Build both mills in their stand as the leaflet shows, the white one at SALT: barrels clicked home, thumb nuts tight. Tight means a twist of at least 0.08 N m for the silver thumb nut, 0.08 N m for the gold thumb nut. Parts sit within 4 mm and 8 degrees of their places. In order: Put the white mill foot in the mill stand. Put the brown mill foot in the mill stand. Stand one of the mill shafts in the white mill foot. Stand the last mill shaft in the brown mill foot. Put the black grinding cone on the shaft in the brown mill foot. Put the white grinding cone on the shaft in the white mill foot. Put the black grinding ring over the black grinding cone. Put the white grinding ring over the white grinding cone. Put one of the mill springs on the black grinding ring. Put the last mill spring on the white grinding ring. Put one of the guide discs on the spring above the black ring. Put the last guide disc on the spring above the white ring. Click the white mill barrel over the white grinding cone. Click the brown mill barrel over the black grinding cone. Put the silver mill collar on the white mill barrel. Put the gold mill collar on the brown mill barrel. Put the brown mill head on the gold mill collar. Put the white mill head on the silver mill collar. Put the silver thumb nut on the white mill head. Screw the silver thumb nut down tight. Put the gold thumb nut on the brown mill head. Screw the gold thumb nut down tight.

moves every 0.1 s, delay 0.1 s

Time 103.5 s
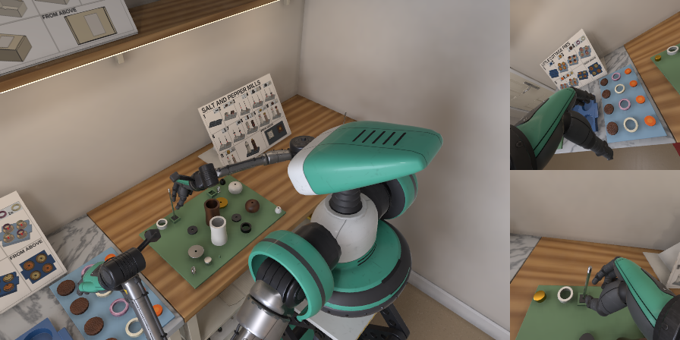C541 R426734479461590480455500589014t515526624i515568626m506544574r490540566l479539560e537691496 L412696368499600500588501453096t515512623i521394624m504394625r487393622l472396602e469713316

R496517495
R496514496500500501500
R497512497
R497509498
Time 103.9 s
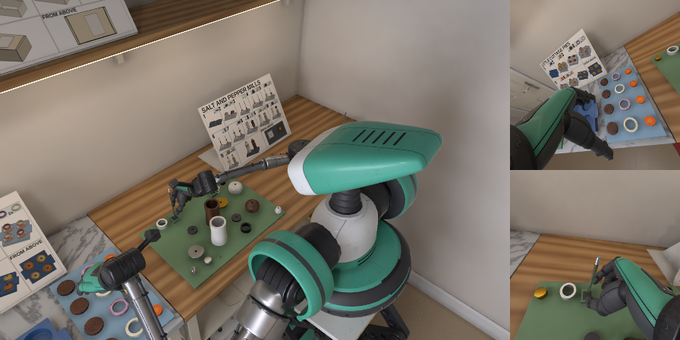C541 R425740478461590480455500589014t515526624i515568626m506544574r490540566l479539560e536694493 L412696368499600500588501453096t515512623i521394624m504394625r487393622l472396602e469713316

R498505498
hold
hold
hold
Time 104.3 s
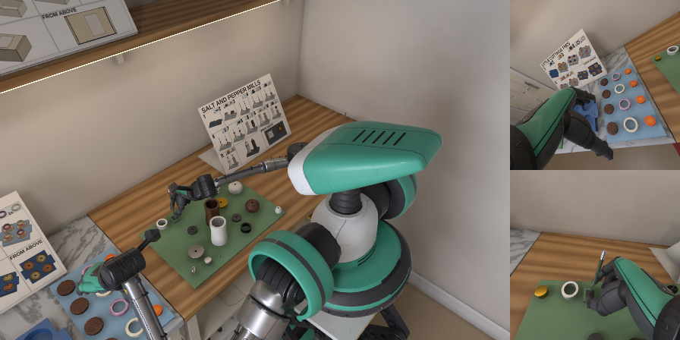C541 R424742477460590480455500589014t515526624i515568626m506544574r490540566l479539560e535695492 L412696368499600500588501453096t515512623i521394624m504394625r487393622l472396602e469713316

hold
hold
hold
hold
R499500499
hold
hold
hold
hold
R500499500
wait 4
R501500500
hold
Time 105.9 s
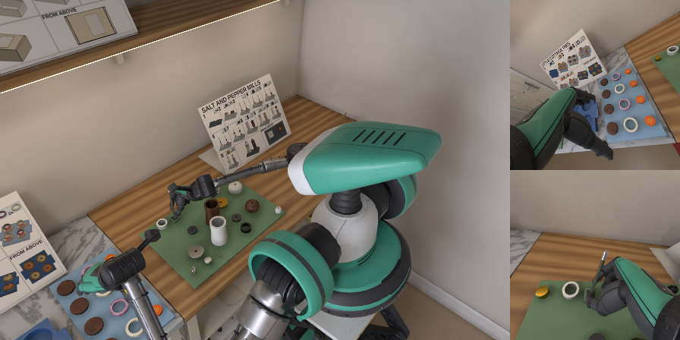C541 R423742477460590480455500589014t515526624i515568626m506544574r490540566l479539560e535695492 L412696368499600500588501453096t515512623i521394624m504394625r487393622l472396602e469713316

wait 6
Rt500504500i500495500
hold
Ri500494500
Rt500503500i500494500
